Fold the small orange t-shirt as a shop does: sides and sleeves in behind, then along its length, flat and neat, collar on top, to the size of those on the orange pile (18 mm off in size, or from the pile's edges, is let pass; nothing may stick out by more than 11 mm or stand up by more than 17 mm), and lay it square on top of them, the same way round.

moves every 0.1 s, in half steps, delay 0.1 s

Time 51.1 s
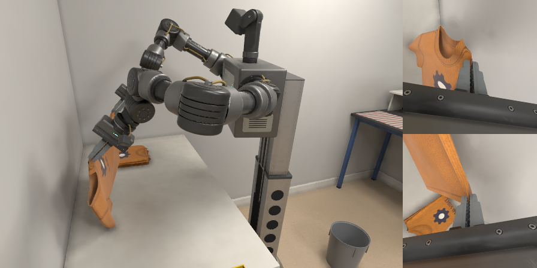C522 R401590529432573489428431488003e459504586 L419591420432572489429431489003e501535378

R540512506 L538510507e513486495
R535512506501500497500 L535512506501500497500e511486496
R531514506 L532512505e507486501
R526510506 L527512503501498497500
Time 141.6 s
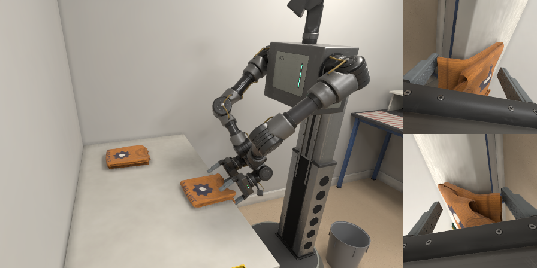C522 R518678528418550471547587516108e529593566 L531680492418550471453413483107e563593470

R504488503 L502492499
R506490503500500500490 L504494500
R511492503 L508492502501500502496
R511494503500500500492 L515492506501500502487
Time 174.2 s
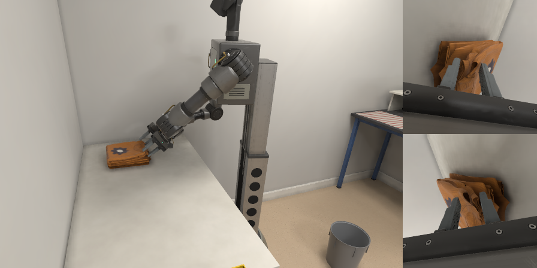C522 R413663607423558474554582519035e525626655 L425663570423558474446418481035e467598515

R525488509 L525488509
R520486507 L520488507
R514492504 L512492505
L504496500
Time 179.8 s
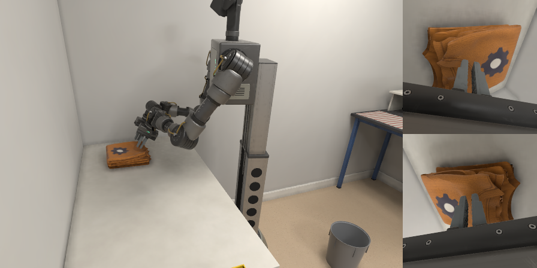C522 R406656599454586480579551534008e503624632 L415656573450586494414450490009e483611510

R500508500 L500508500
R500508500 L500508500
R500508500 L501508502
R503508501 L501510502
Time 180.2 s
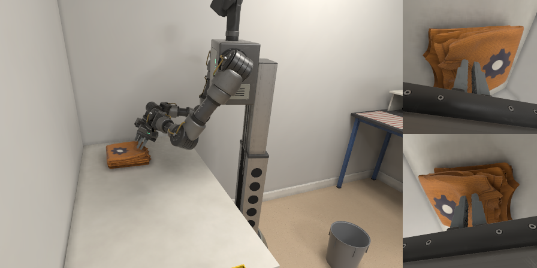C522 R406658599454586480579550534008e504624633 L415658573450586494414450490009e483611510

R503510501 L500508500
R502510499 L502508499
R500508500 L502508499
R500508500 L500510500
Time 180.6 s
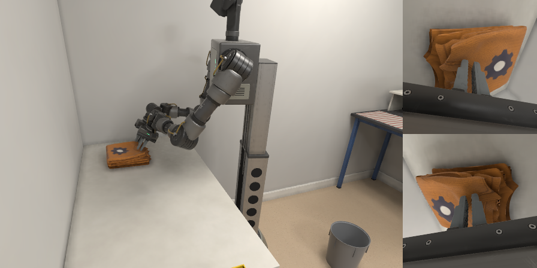C522 R406660599454586480579550534008e504624634 L415659573450586494414450490009e483611510

R501508502 L500508500
R501510502 L501508502
R501508502 L501508502
R502508499 L500508500
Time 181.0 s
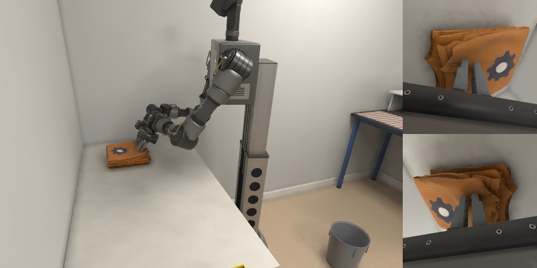C522 R406661599454586480579550534008e504624635 L416661573450586494414450490009e483611510

R502508499 L502508499
R502510499 L502510499
R500510500 L502510499
R500508500 L500508500
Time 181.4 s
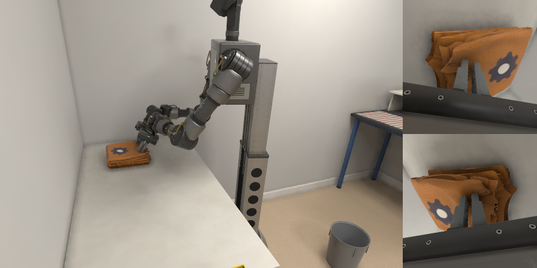C522 R407663599454586480579551534008e504624636 L416663573450586494414450490009e483611510

R500508500 L501508502
R501508502 L501508502
R503510501 L501510502
R503510501 L500510500
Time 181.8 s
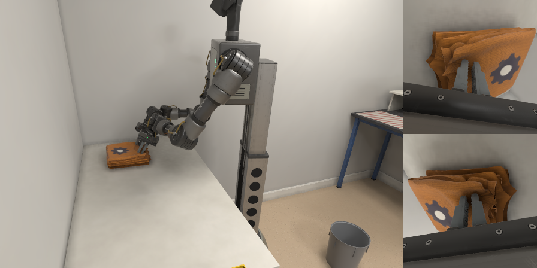C522 R407665599454586480579551534008e504624637 L416665573450586494414450490009e483611510

L502508499
R500498500 L500498500
hold
hold
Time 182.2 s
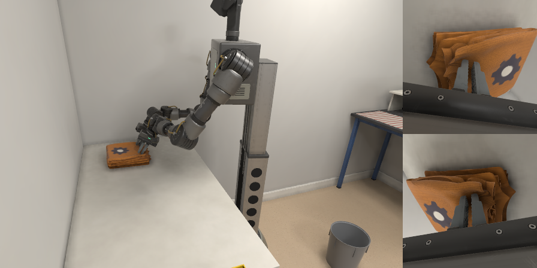C522 R407665599453586480579551534008e504624637 L416665573450586494414449490008e483611510

hold
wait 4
R501500502 L502502499
R504500503 L504502500
R505502502 L505502502
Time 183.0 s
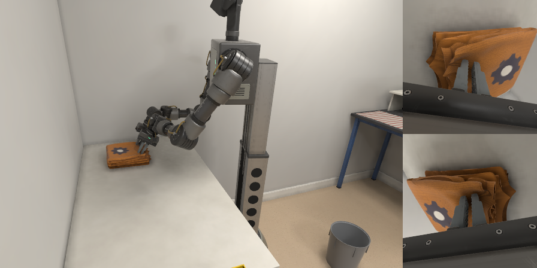C522 R407665599454586480579551534008e504624637 L416665573450586494414450490008e483611510

R505502502 L506500503
R506500503 L506500503
R506500503 L506500503
R506500503 L505500502
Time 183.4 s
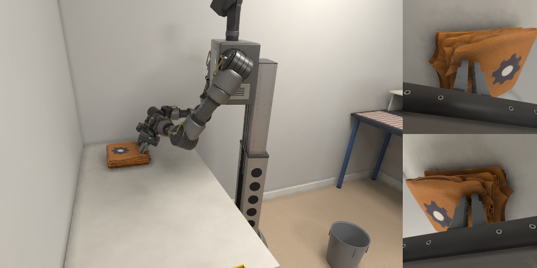C522 R408665600454586480579551534008e505625637 L417665574450586494414449490008e483611510

R505502502 L505500502
hold
hold
R500500500
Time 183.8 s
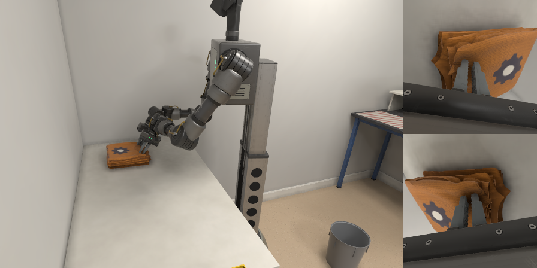C522 R409665600454586480579551534008e506625637 L418665574450586494414450490009e484612510

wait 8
R502494499 L500494500
R503486501 L503488501
R505480504 L505482502
R507480508 L509482500
R509484509 L512486500
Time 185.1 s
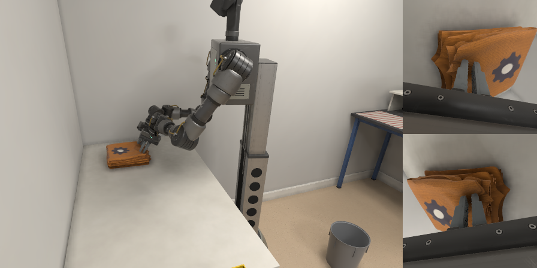C522 R409663600454586480579551534008e507625637 L418663574450586494414450490009e484612510

R508488507 L513492502
R508494507 L511496503
R507498505 L508498502
hold
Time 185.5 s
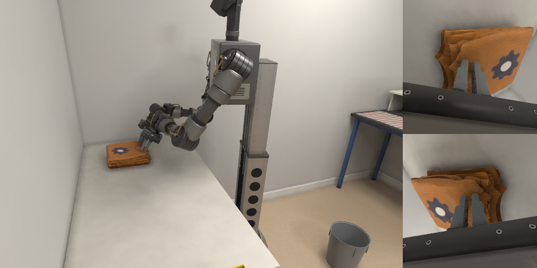C522 R411661602454586480579551534008e509625635 L421661574450586494414450490009e485612509

hold
hold
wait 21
L502502499
R500504500 L502504499
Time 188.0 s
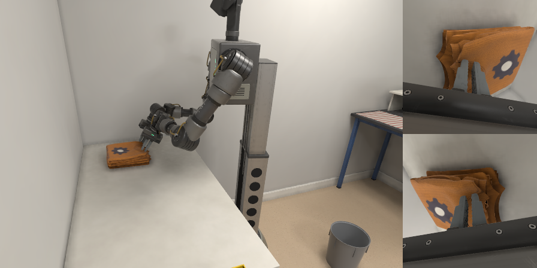C522 R412661602454586480579550534008e509625635 L421661575450586494414450490009e485612509

R500506500 L500506500
R500508500 L500506500
R500506500 L500506500
R501506502 L500506500
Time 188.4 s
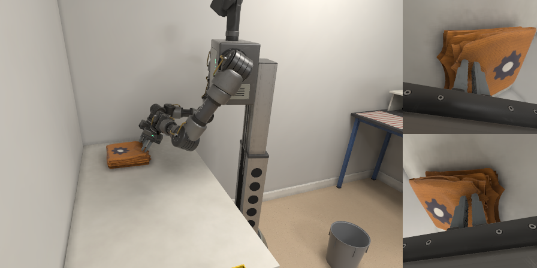C522 R411662602454586480579550534008e509625636 L421662575450586494414450490009e485612509

R500506500 L500506500
R500506500 L500506500
R500506500 L503506501
R500506500 L502506499
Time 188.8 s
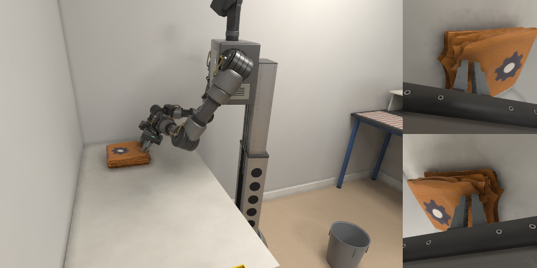C522 R411663602454586480579550534008e509625637 L421663575450586494414450490009e485612509

R500508500 L500506500
R500506500 L500506500
R500506500 L501506502
R500506500 L500506500
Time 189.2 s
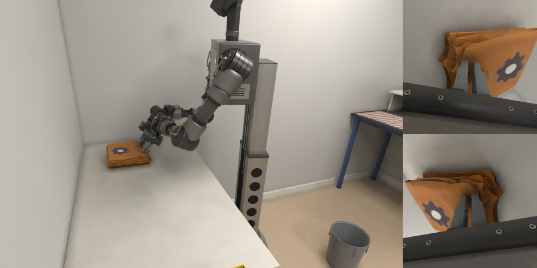C522 R411664602454586480579550534008e509625638 L421664575450586494414450490009e485612509

R500508500 L500506500
R500506500 L500506500
R500506500 L500506500
R500506500 L500506500
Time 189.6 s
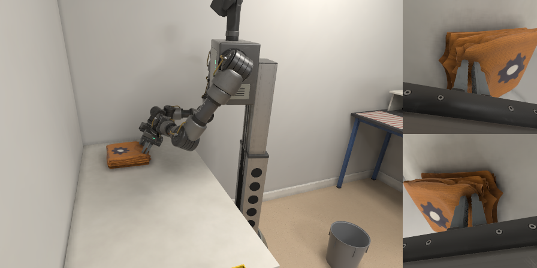C522 R411666602454586480579551534008e509625638 L421665575450586494414449490008e485612509

R500506500 L500506500
R500500500 L500500500
hold
hold
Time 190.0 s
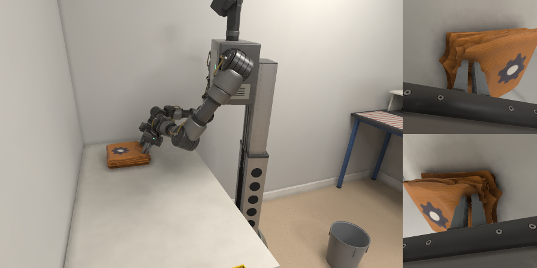C522 R412666602454586480579551534008e509625639 L421665575450586494414449490008e484612509

hold
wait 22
R501502502 L503502501
R503502501
R505502502 L505502502
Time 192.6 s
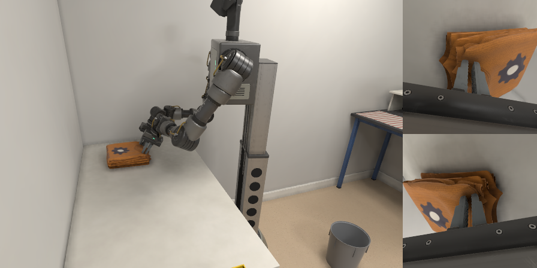C522 R412666602454586480579551534008e509625638 L422666575450586494414449490008e485612509

R505502502 L505502502
R506502503 L508504502
R506502503 L506504503
R508504502 L506502503
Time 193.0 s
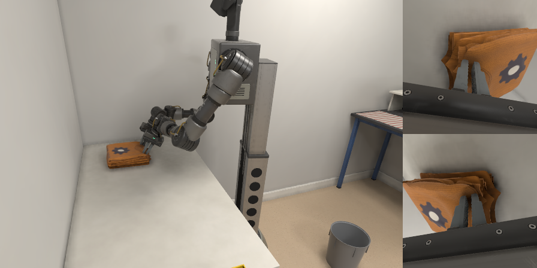C522 R413666603454586480579551534008e510626639 L423666575450586494414449490008e485612509

R508504502 L505502502
L505502502
R505502502
R504502503
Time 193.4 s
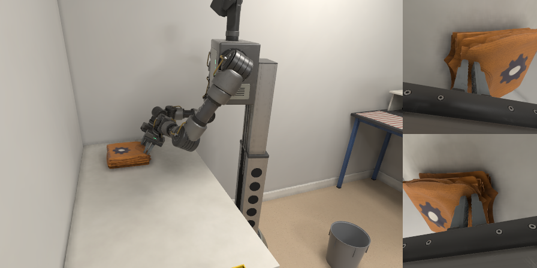C522 R414666603453586480579551534008e512626639 L424666575450586494414449490008e485612509

hold
hold
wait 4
R502502499 L503502501
R503502501
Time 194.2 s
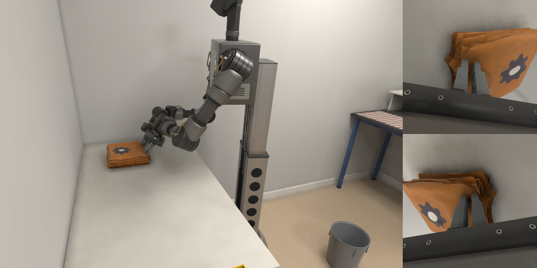C522 R414666603454586480579551534008e512626639 L424666575450586494414450490008e485612509

R504502503 L505502502
R504502503
R503502501 L504502503
R503502501 L503502501
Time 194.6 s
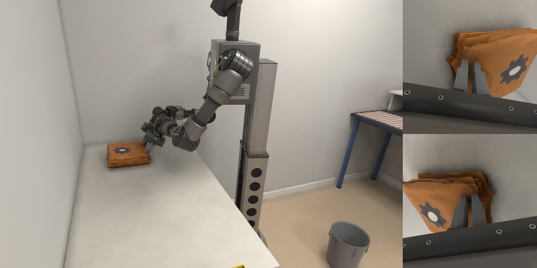C522 R415666603454586480579551534008e513626639 L425666576450586494414450490009e485613509

hold
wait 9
R500498500 L500498500
R500496500 L500494500
R503490501 L501490502
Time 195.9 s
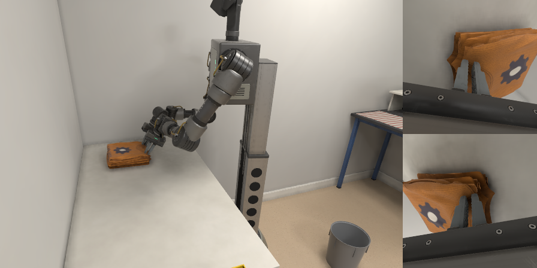C522 R415666604454586480579551534008e513626639 L425666576450586494414450490009e485613509

R502486499 L501486502
R500478500 L500480500
R500474500 L501474497
R498468501 L499470498
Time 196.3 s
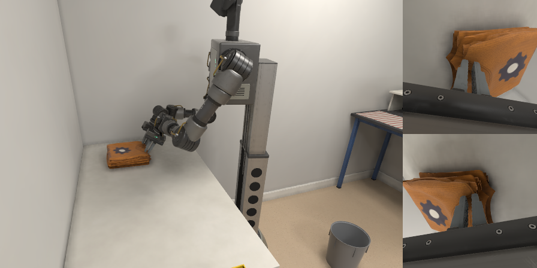C522 R415664604454586480579550534008e513626638 L425664576450586494414450490009e485613509

R497468499 L499466498
R497468499 L498466501
R499472498 L500472500
R500482500 L500482500
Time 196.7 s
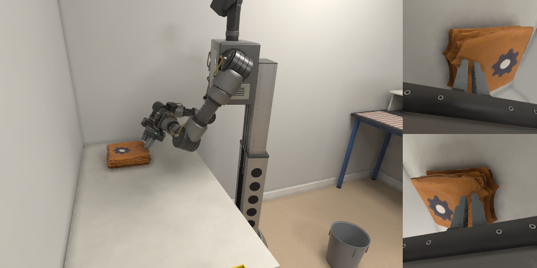C522 R415658604454586480579551534008e513626634 L425657576450586494414450490009e486613509

R500492500
hold
hold
R483494494 L482494496
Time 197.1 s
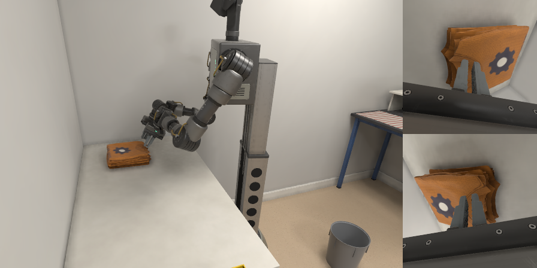C522 R415655603454586480579551534008e512626631 L425655576450586494414450490009e486613509

R464486488502500499500 L464486488502502499500
R445480480 L446480482
R436478476 L437480477
R427482472 L428482473
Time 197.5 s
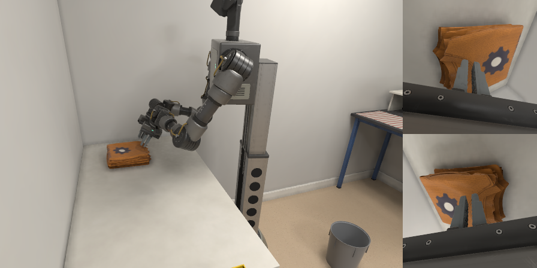C522 R409653602454587481579550535008e506624631 L419653574450587495414450491009e485613510

R419488469 L421488468
R414494468 L414494465
R411496467 L412496464
R411496467 L412496464
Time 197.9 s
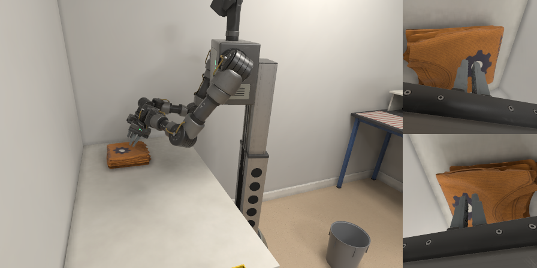C522 R394651596454587481580550535008e490619631 L404651568451587495414450491009e481610512

R415498467e421450482 L417500466
R421504468e427450479 L422504470
R428510473 L430510472
R440514478 L440514478
